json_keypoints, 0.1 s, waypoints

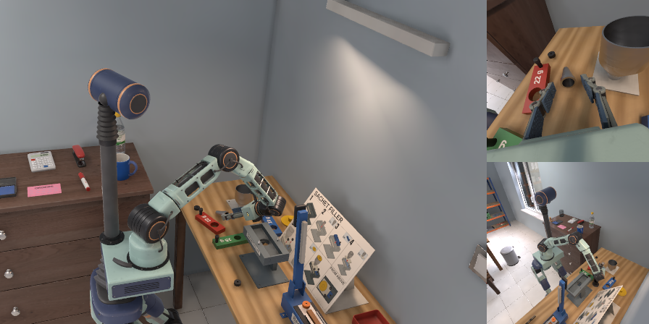R 458 334 824, -42 71 -57, 86 52 0, 63. Base. Camera -209 -1370 2099, 33 81 -48, 94 -33 9
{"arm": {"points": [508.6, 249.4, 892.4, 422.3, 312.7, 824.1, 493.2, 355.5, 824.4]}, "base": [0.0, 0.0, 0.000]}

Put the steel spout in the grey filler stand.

{"arm": {"points": [503.7, 257.1, 875.7, 419.8, 321.2, 807.1, 484.6, 361.2, 807.5]}, "base": [-0.1, 0.5, 0.000]}
